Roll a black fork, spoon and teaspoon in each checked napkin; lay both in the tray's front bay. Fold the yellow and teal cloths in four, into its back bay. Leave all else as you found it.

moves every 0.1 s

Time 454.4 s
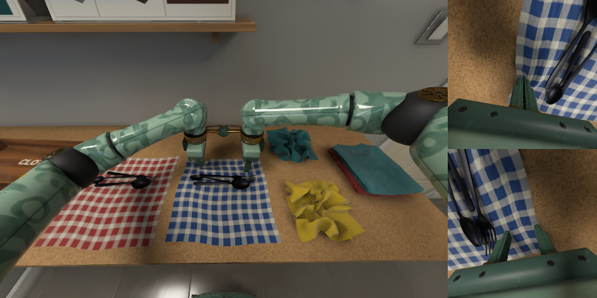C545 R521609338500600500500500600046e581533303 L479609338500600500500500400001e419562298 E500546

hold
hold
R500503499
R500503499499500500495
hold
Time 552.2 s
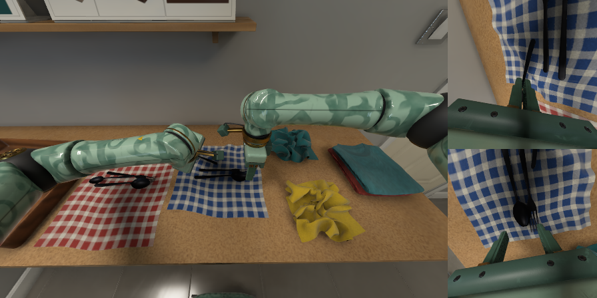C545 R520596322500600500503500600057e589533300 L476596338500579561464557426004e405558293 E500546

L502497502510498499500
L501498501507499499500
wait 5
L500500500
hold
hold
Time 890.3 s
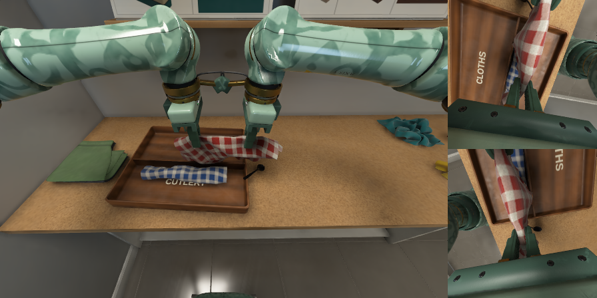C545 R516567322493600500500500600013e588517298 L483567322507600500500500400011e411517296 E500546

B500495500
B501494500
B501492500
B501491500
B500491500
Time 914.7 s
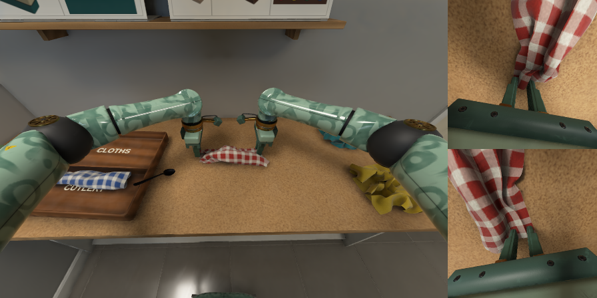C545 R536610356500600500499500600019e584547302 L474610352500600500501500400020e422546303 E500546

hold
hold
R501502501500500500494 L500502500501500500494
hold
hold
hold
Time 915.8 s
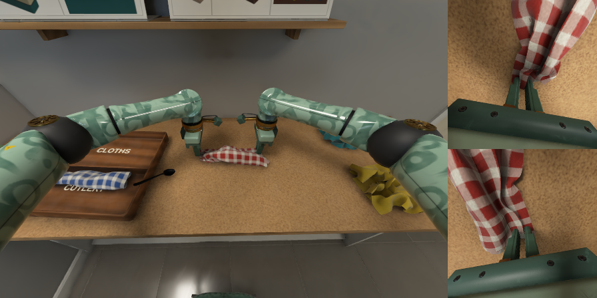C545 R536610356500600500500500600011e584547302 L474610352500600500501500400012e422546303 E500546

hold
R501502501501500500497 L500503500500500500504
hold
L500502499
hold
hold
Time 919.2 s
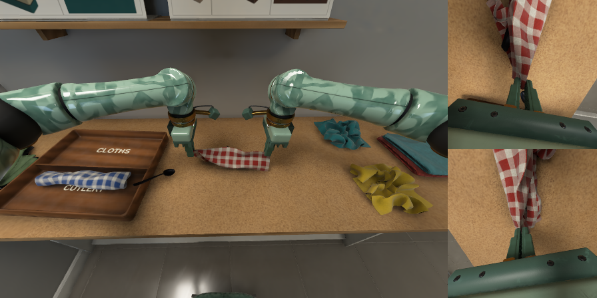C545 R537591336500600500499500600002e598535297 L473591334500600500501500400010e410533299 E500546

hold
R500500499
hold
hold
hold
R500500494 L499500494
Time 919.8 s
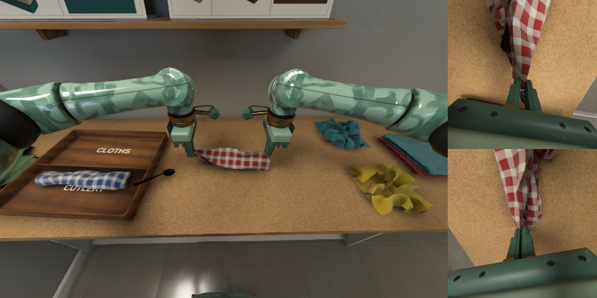C545 R537591335500600500499500600002e598535296 L473591334500600499501499400010e410533299 E500546

R500500489 L499500489
R500500485 L499500486500499501500
R500500484 L500501485
R501501484 L500502484500500500500
R501502484 L499502483
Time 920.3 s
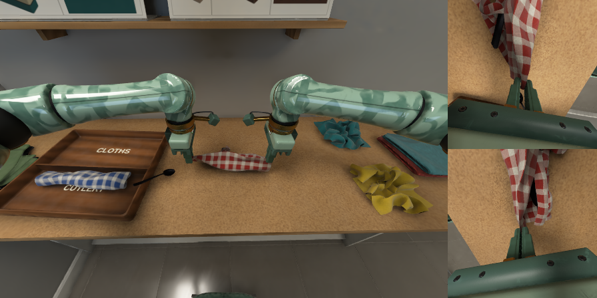C545 R537592328500600500499500600002e602534295 L473591328499600500501500400010e407532297 E500546

R500502483 L499503483
R500503482 L500504483
R501505483 L500505483
R501507483 L499507483
R500509483 L499509483
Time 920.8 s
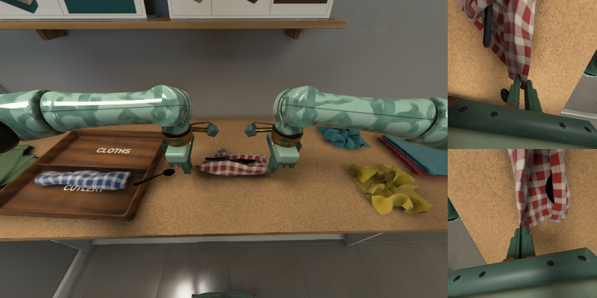C545 R538594320500600500499500600002e605535292 L473594319500600500501500400010e404533296 E500546

R500510483 L500510483
R500511484 L500511483
R501510485 L500511484
R500510485 L499510486
R500510485 L499509486
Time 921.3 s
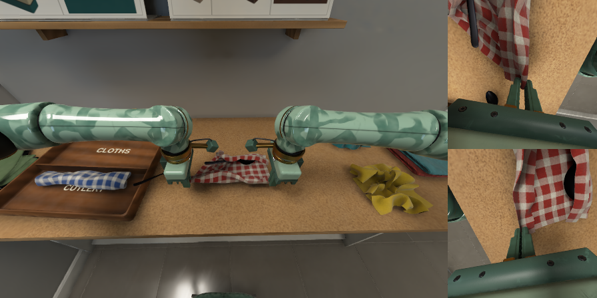C545 R538600312500600500499500600002e607538291 L473600311500600500501500400010e402536295 E500546

R500510486 L499509486
R501509488 L500509487
R501508489 L500509489
R500507490 L500508490
R500504493
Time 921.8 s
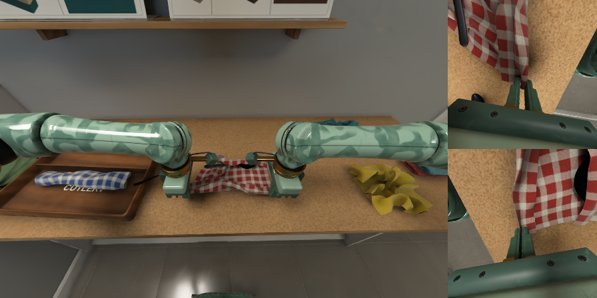C545 R538605306500600500499500600002e608541290 L472605305500600500501500400010e401539295 E500546

hold
hold
hold
R501500499 L497500498
R502500497 L495501496
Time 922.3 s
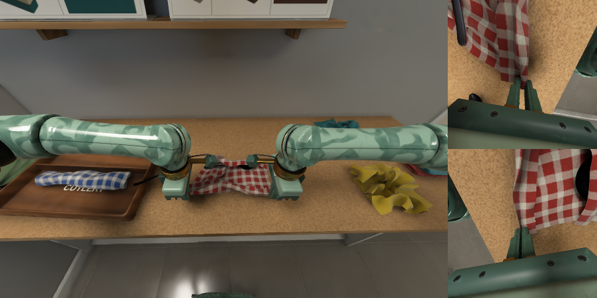C545 R538605305500600500499500600002e609541290 L472605304500600500501500400010e401539294 E500546

R503501496500501500500 L493502495
R503502495 L493502495501499500500
R503503495 L494503496
R502504496 L494504496500500501500
R502505497 L495505497
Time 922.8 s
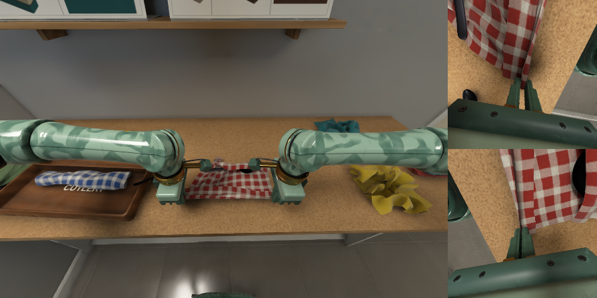C545 R539607303500600500499500600002e610542289 L469607302499600500502500400010e398540292 E500546

R501505497 L496505497
R501503498
R501501499
hold
hold
R500499500500500500500 L500499499
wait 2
L499500500
R500499499500500500500 L500499499
L500499499
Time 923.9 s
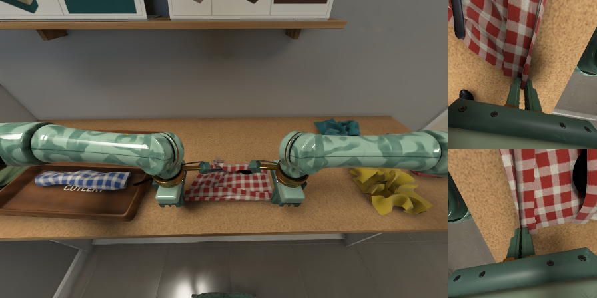C545 R539608302499600500500500600002e610543288 L468608302499600500502500400010e398541292 E500546

hold
R500500500
hold
R501500500500500500510 L500500500500500500508
R501499500500500500507
hold
L500499499
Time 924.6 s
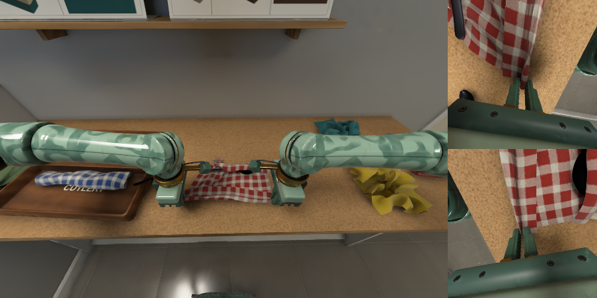C545 R539608303499600500499500600008e611543288 L468608302499600500502500400011e398541292 E500546

R500500499500500500509 L500499499500500500510
R500500499 L500499499500500500506
hold
hold
R500499500500500500509 L500500500500500500508
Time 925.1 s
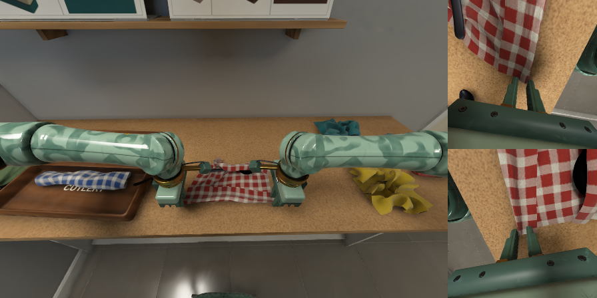C545 R539608302499600500499500600017e611543288 L468608301499600500502500400017e398541292 E500546

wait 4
R500500499
hold
hold
hold
R502492499501500498505 L497492499500500499506
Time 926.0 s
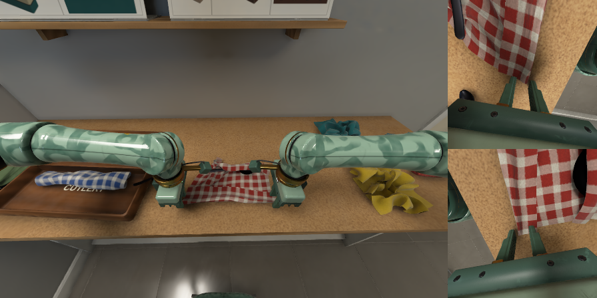C545 R540608302499600500500500600026e611543288 L468608301499600500501500400029e398541292 E500546

R503484499501499498511 L495484500500500499511
R502480499 L496480501
R501480502500500499505 L500480503500501500506
R498481508500500499500 L505480508
R495480514500500500506 L508480514500500500506
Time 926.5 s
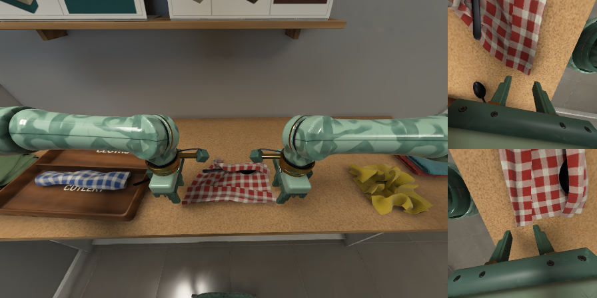C545 R540598305501600501499499600048e610536289 L468598304500600500501500400048e397535292 E500546

R495481519 L510481519
R495483522500500500504 L511484522500500500504
R495487523 L511487523
R495490523501500500503 L509490522500500500503
R495492522 L508491522
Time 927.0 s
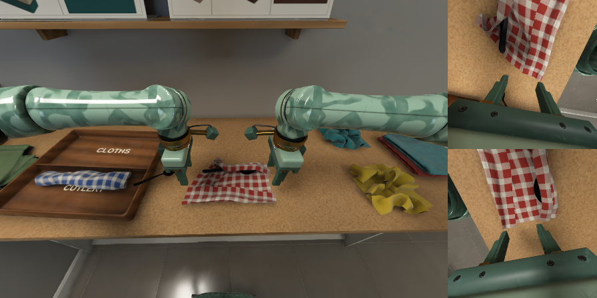C545 R537591316501600501499499600055e606532292 L473591316500600500501500400055e403530295 E500546

R496493522501500500503 L507492523
R497494523 L507494523
R497495523500500500500 L506495522500500500504
R497497521 L505497521
R498498518 L504498519
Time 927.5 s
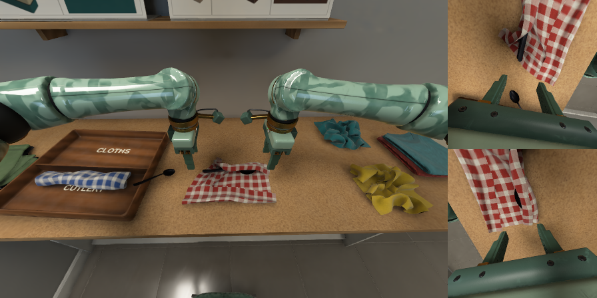C545 R535588328501600500499500600058e600531295 L476588327500600499501499400059e410529298 E500546

R498499511 L503499511
R499499504501500500503
hold
hold
hold
hold
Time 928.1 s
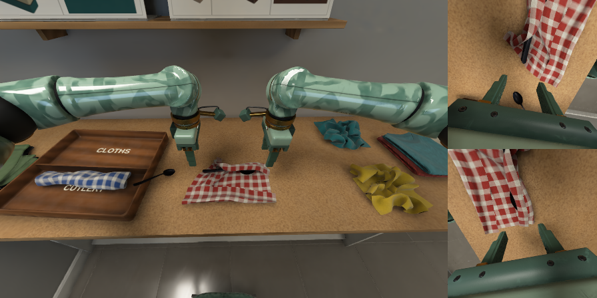C545 R535588330501600501499499600061e599531296 L477588329500600499501499400059e411530299 E500546

hold
R503500499500500500495 L507500505501500500497
R505501500 L514501511
R507503500500500500496 L518502513500500500496
R507504500 L518504513
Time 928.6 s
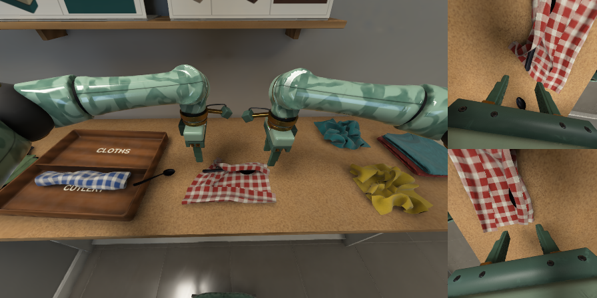C545 R537589330501600501499499600052e600532295 L481589333500600500501500400052e416530301 E500546

R506506500499500501495 L518506513501500500495
R506508500 L518508513
R506510500500500500495 L516509512501500499495
R506511500500500500494 L514511511501500499493
R505513500 L511513509
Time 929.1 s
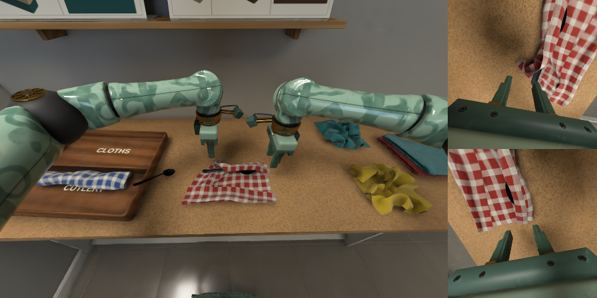C545 R540594330500600500499500600041e603535294 L491594340500600500501500400040e427534304 E500546

R504515499 L510515507
R503516499 L508516506
R502516499 L505515505
R502510500 L502510502
hold
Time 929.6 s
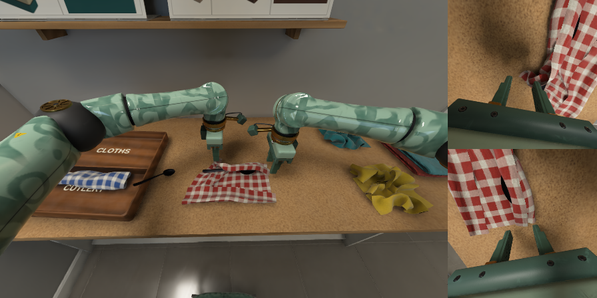C545 R541601330500600500499500600041e604540293 L493601343500600501501501400040e432539304 E500546

hold
hold
hold
R499504502500501500494 L501504499499500500497
R499509504 L502509499499500501496
R499511503 L502512499
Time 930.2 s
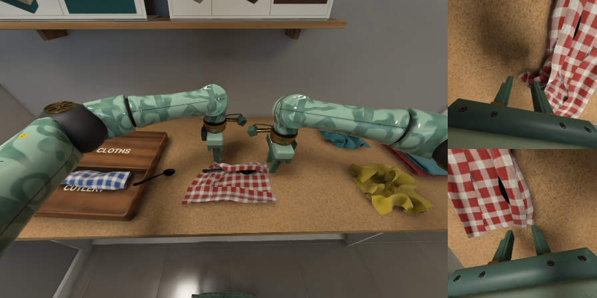C545 R541603331500600500499500600035e603541294 L494603343500600500501500400036e433541305 E500546

R500510502501500500494 L501511499
R500510500 L500510499
R499510499 L500510500
L500507500
R500502500
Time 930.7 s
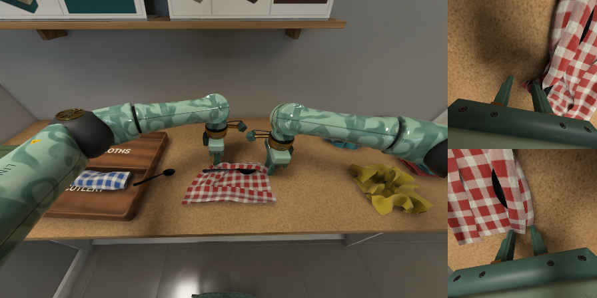C545 R541608332500600500499500600029e602544294 L494609343500600500501500400036e434544304 E500546

R500499500500500500497
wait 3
L500499499
R500500499 L500500499
R500501499500500500503
R500502499 L500501500
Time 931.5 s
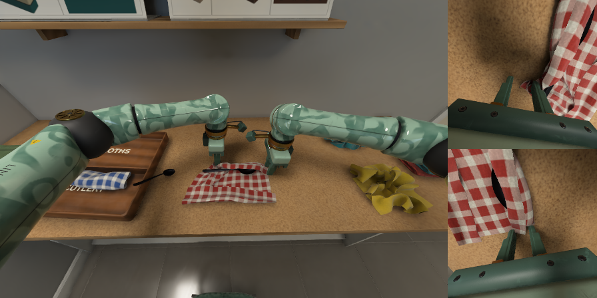C545 R541609332500600500499500600027e602545294 L494609343500600500501500400036e434544304 E500546

R500503500 L500501500
R500503500500500500494 L500501499500500500495
R500502499 L500501499
R500502499 L500501500
L500502500
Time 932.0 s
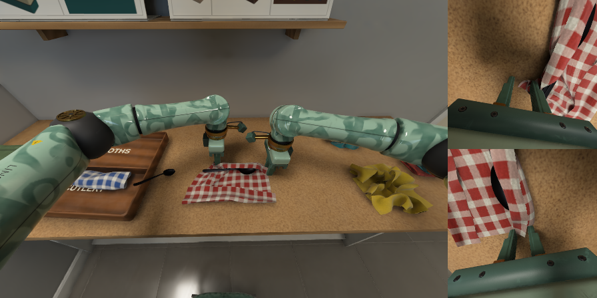C545 R541609332500600500499500600023e602545294 L494609343500600500501500400031e434544304 E500546

R500503500500500500497 L500501500500500500495
L500501500
R500502500 L500502501
hold
R500502500500500500496 L499502501500500500494
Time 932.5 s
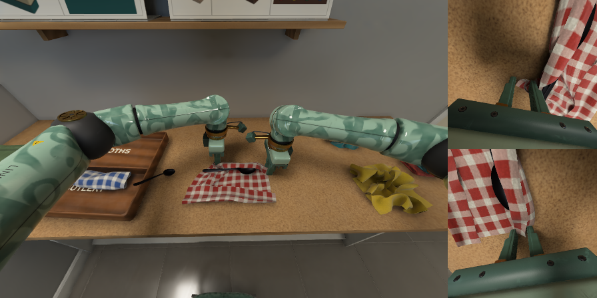C545 R541610332500600500499500600016e602545294 L494609343500600499501499400021e434545305 E500546

L499502501500500500496
hold
L500501500501500500500
L500502500
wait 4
R500503500
hold
R501502500
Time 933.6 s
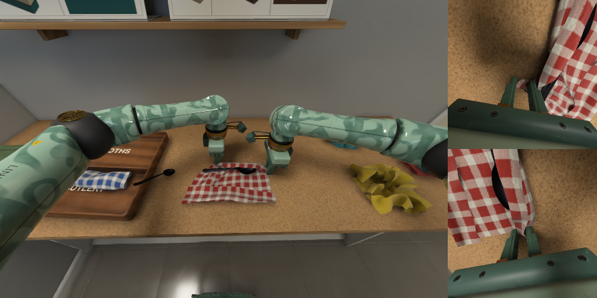C545 R541610332500600500499500600016e602545294 L494609343500600500501500400023e434545305 E500546

hold
hold
hold
hold
R500503500
hold
hold
R500502500
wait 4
R500503500
hold
hold
R500502500
hold
hold
hold
R500503500
hold
hold
R500502500
hold
hold
hold
R500503500
hold
hold
R500502500
hold
hold
R500503500
hold
hold
R500502500
hold
hold
R500503500501500500497 L500501500500500500494
L500502501
R501502500
hold
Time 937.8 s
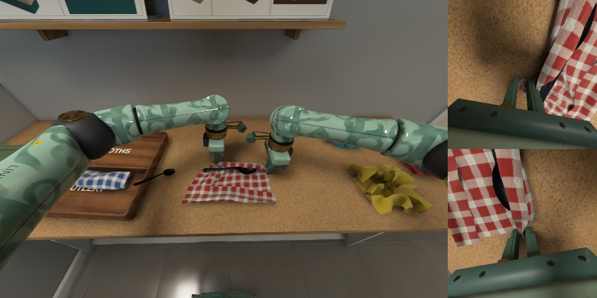C545 R541610332500600501499499600014e603545294 L494609343500600499501499400017e434545305 E500546

R500503500500500500496 L499502501501500500495
hold
hold
hold
R500502500499500499497 L500502501500500500496
